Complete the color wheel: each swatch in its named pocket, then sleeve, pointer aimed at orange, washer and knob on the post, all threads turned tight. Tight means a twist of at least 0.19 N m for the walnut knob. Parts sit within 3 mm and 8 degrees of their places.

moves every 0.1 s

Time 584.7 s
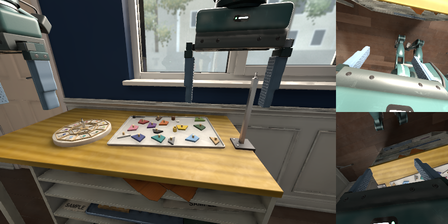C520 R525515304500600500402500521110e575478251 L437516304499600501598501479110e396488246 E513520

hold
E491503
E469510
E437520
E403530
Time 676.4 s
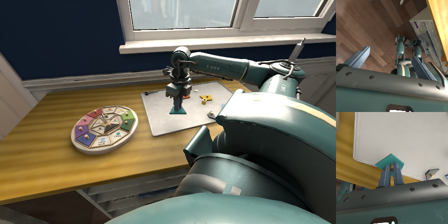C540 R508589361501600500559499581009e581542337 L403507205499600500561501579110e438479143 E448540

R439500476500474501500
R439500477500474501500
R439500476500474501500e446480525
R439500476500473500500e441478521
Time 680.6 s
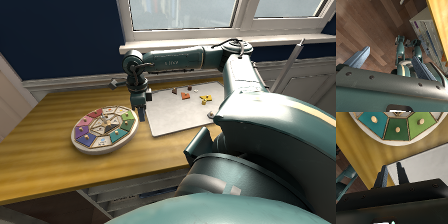C540 R478588347499600500486500599024e553531351 L403508205499600500561501579110e438480143 E448540

R561500520
R562500520
R562500520
R562501520e545526465
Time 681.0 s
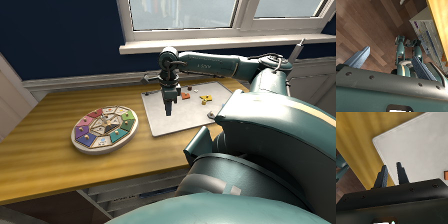C540 R504588356499600500486500599024e577540340 L403508205499600500561501579110e438480143 E448540

R561500520e538524466
R561500521e532522466
R562500521
R562502520e525505467
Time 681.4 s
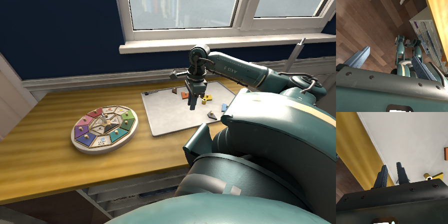C540 R529587364499600500485500599024e592549325 L403507205499600500561501579110e438479143 E448540

R561504520e522496469
R555506518
R546509516
R529513510
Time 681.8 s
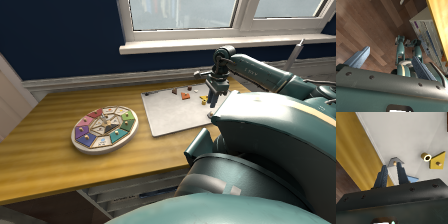C540 R552590371499600500486500599024e599549314 L403508205499600500561501579110e438480143 E448540

R513514505
R504509502
hold
R500500500
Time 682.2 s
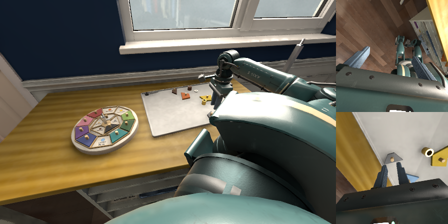C540 R556594373500600500486500599024e600549313 L403508205499600500561501579110e438480143 E448540

hold
R500502500
R499509500
R499517500
R499524500e501504498
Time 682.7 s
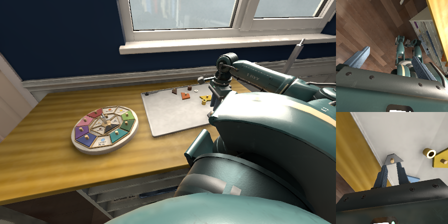C540 R556597373500600500486500599024e600548313 L403508205499600500561501579110e438480143 E448540

R500527500
R500522500
R500514500
R500506500
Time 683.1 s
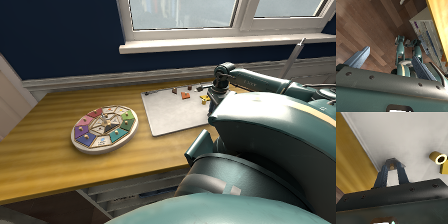C540 R556606373500600500486500599024e600549312 L403507205499600500561501579110e438479143 E448540

R500502500
hold
hold
R500500500500500500476
hold
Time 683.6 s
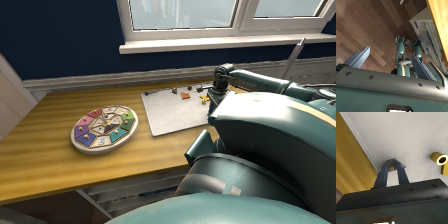C540 R556607373500600500486500599023e600549312 L403507205499600500561501579110e438479143 E448540

hold
hold
hold
hold
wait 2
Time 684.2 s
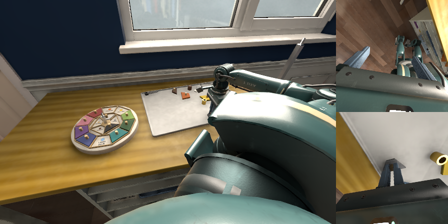C540 R556607373500600500486500599010e600549312 L403507205499600500561501579110e438479143 E448540

R500491500
R498481500
R490470499500499500500e498501504
R479464498
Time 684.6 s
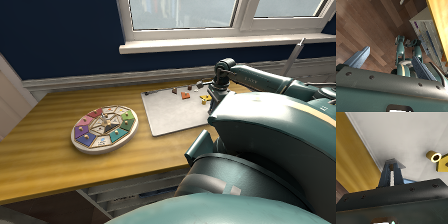C540 R554600372500600500485500599009e600548313 L403507205499600500561501579110e438479143 E448540

R462467496500497500500
R449478494500496500500
R441488493500495500500
R438494493500494500500
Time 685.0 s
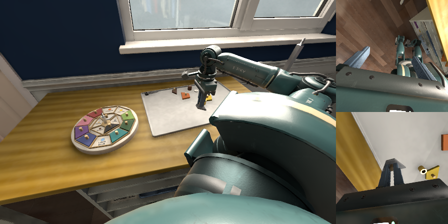C540 R535589370500600500480500598009e593545324 L403508205499600500561501579110e438479143 E448540

R437498492500494500500
R438500492500495500500
R438500492500495501500
R438500493500494501500
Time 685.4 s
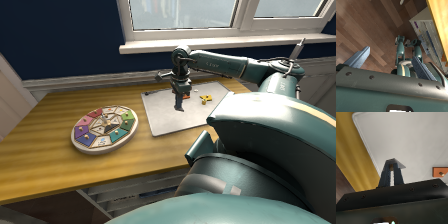C540 R512589367501600500473500596009e578540339 L403508205499600500561501579110e438479143 E448540

R437500493500494501500
R437500493500494500500
R438499493500494500500e446487522
R438499493500495501500e443488518
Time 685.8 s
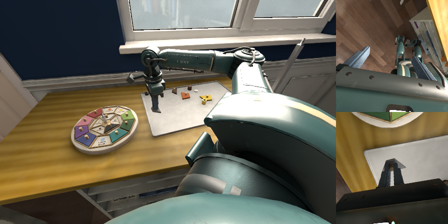C540 R483589364501600500464500593009e557535350 L403508205499600500561501579110e438479143 E448540

R437499493500495501500e442489513
R438501492500494501500
R438502493500494500500
R439504492500495500500
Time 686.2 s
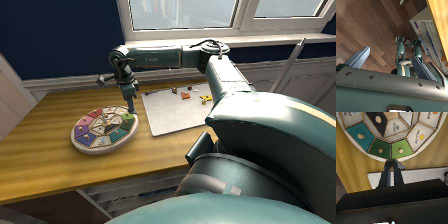C540 R457589361501600500457501590009e531532354 L403507205499600500561501579110e438479143 E448540

R446509493
R456513495501499501500
R473515498
R489515500
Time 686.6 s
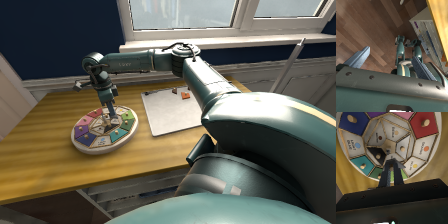C540 R439594359500600500454500589009e513534352 L403507205499600500561501579110e438479143 E448540

R499510501
hold
hold
hold
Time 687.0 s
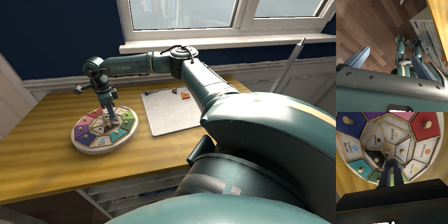C540 R438596359500600500455500589009e512535352 L403507205499600500561501579110e438479143 E448540

R500506500
R500512500
R500515500
R500513501
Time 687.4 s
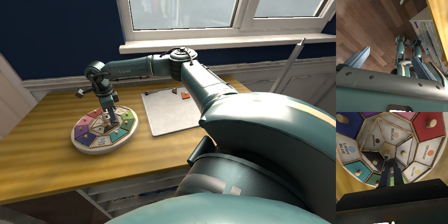C540 R438600359500600500455500589009e512536352 L403507205499600500561501579110e438479143 E448540

R500508500
hold
hold
R500501500500500500515
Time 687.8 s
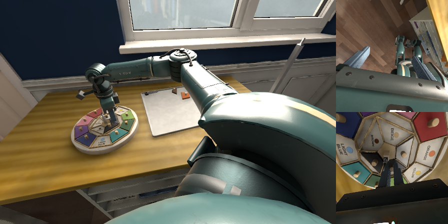C540 R438602359500600500455500589010e512537352 L403507205499600500561501579110e438479143 E448540

hold
R500501500
hold
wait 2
R500498500
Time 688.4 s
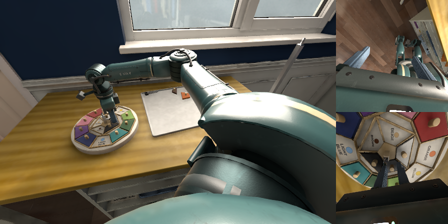C540 R438602359500600500455500589024e512537352 L403507205499600500561501579110e438479143 E448540

R500490500
R502480502
R511470511500498500500
R523468523500496499500e519484503
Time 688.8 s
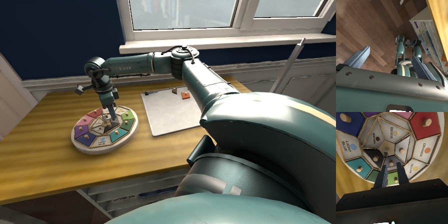C540 R440595360500600500454500589024e514534353 L403508205499600500561501579110e438479143 E448540

R535473536501493498500
R542484543502490496500
R546493548503489496500
R546498548503488496500
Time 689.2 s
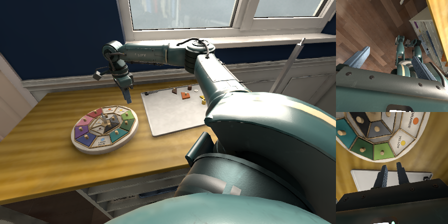C540 R454587375503600502444500583024e526531354 L403507205499600500561501579110e438479143 E448540

R547500548503488496500
R547500548503488496500
R547500548503488497500
R547500548503488497500
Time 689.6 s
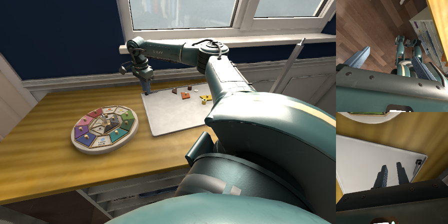C540 R476587397508599508430500571024e535532354 L403507205499600500561501579110e438479143 E448540

R547500548504488497500
R547500549504488497500e511499498
R546501548504488497500e506500499
R545502547504489497500e500502500
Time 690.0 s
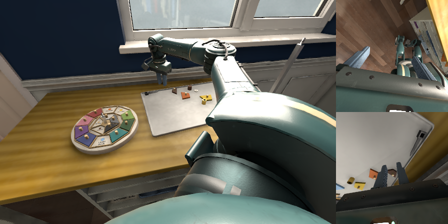C540 R495587418510599514418500558024e540533354 L403507205499600500561501579110e438479143 E448540

R542507543503492498500e493504501
R536510538502495499500
R522513524
R510514512
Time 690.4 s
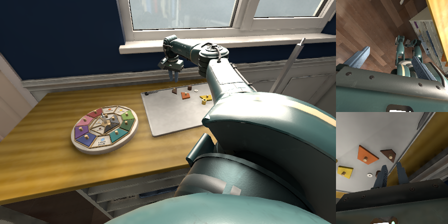C540 R510590432510598517414500551024e535535354 L403508205499600500561501579110e438479143 E448540

R502510504
hold
hold
R499500500
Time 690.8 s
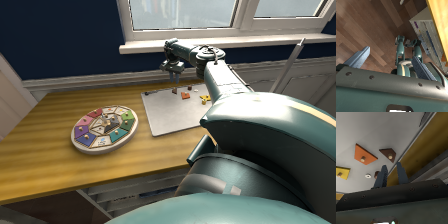C540 R511593434510598518414500551024e534537355 L403508205499600500561501579110e438479143 E448540

hold
R500502500
R501509499
R501517498
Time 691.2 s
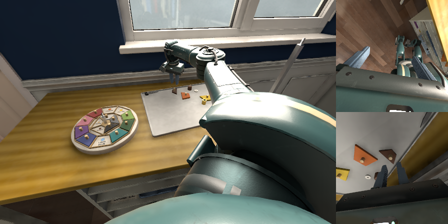C540 R511596433511598518414500551024e534537355 L403508205499600500561501579110e438479143 E448540

R501525499
R501529500
R500524500
R500515499
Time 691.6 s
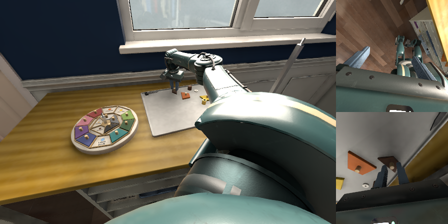C540 R512606433511598518414500551024e534542355 L403508205499600500561501579110e438479143 E448540

R500506500
R500502500
hold
hold
R500500500500500500476
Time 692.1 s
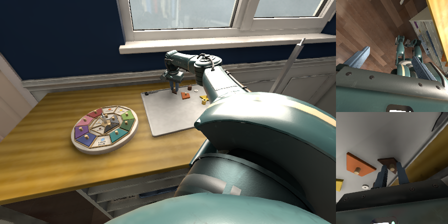C540 R512607433511598518414500551025e534542355 L403508205499600500561501579110e438479143 E448540

hold
hold
hold
hold
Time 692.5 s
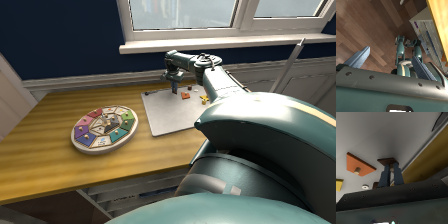C540 R512607433511598518414500551010e534542355 L403508205499600500561501579110e438479143 E448540

hold
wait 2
R500491500
R500480500
R500464500500502500500
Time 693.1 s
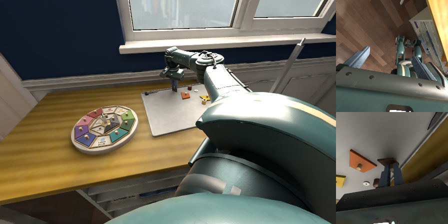C540 R511601433511598518414500551010e535541355 L403508205499600500561501579110e438479143 E448540

R499453499500505500500
R495444495500511500500
R489443488500518500500
R477456476500524499500
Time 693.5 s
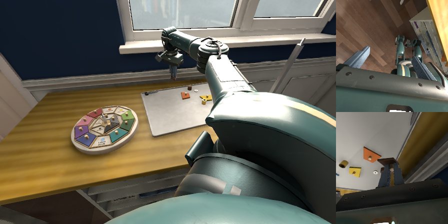C540 R509582431513598516423499564010e534532354 L403508205499600500561501579110e438479143 E448540

R465472464500527499500
R457488456499528500500
R455497454499528500500
R454501453499528500500e488495499
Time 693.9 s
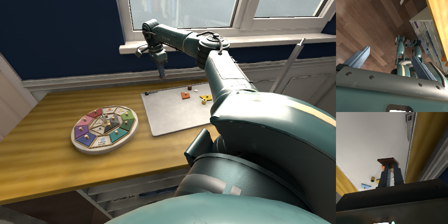C540 R491574412519598509457500590010e533528354 L403508205499600500561501579110e438479143 E448540

R454501453499528500500
R454500453499528501500
R454501453500528501500
R455501454500528500500
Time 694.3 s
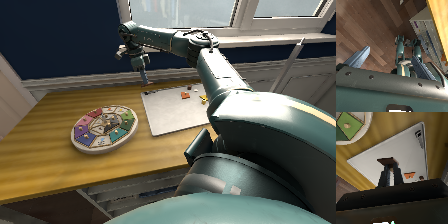C540 R472574393521598502496499600010e526527353 L403508205499600500561501579110e438479143 E448540

R454500453499528500500
R455501453499528500500
R455501453500528500500
R454500453500528500500e469498492
